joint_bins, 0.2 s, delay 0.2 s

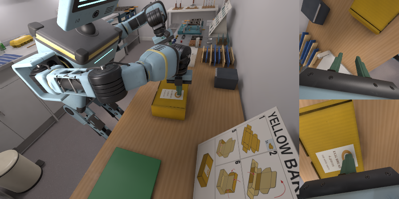R joints 128 11 -97 75 99 -83 -30, 569 -13 88, 4 5 -100, 100 7 4, 0. L joints 143 50 -95 126 90 -96 11, 457 231 183, 32 15 -94, -83 -43 -35, 40. Torso joints 380. Base. Camera 645 -554 533, -31 68 -67, 94 33 -9

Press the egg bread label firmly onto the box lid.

128 127 128 128 128 128 128 0 128 129 128 128 128 128 127 93 128 128 128 128
